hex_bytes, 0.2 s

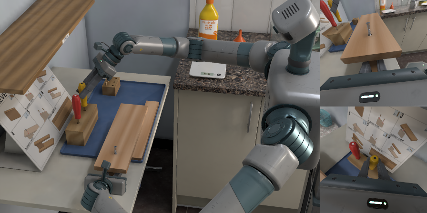R -311 976 1525, -66 71 -24, -35 0 94, 27. L -157 1106 1215, 15 41 90, 99 0 -17, 18. Base. Camera 1136, 0 56 83, 100 0 0

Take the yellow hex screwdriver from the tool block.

8DA802727800800800FFF800800800800800800FFF800800800
